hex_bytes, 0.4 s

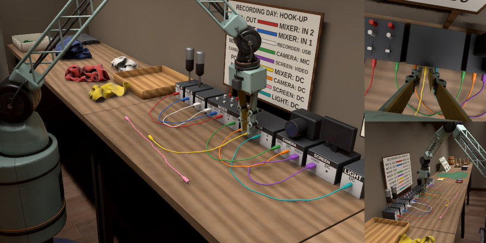R 257 620 1392, 9 99 6, 55 0 -84, 23. Base. Camera 686, 0 40 92, 100 -1 0

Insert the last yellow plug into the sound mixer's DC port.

5B06A16428597F2529DEF800800800
